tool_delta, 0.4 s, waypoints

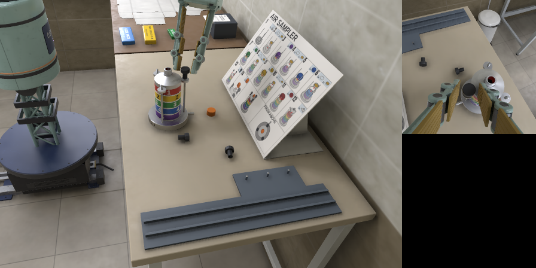R -12 443 798, -15 86 -49, -96 -1 29, 38. Base. Camera 632, 4 66 75, 100 -7 0

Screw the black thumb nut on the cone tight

R508499502501439500500 B500500500
